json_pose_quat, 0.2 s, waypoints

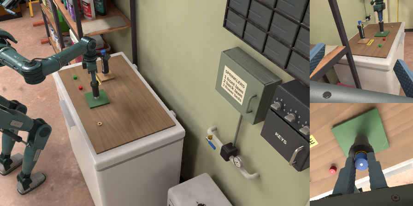R 338 -535 151, 1 0 -100, -59 -81 0, 20. L 437 230 277, 7 -99 -7, -91 -4 -41, 110. Base. Camera -461 -1615 1142, 57 48 -66, 65 -76 1
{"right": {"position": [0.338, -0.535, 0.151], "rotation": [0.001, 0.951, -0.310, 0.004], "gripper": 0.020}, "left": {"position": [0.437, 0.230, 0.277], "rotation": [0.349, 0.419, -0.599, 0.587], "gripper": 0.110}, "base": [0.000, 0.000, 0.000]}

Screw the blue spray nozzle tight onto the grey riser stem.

{"right": {"position": [0.338, -0.534, 0.142], "rotation": [-0.001, 0.906, -0.424, 0.000], "gripper": 0.000}, "left": {"position": [0.438, 0.229, 0.277], "rotation": [0.349, 0.419, -0.599, 0.586]}}
